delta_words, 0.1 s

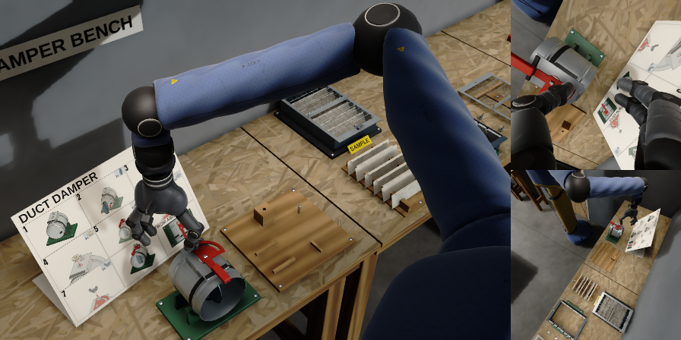R -187 984 830, 1 100 0, -95 1 31, 73, tips 0 -49 176, 15 46 176, -15 46 177. Base. Camera 2086, 0 68 73, 100 0 0

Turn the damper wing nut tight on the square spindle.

R left 6 away 14 tipaway 0 close 4t500504499i500500500m500500500
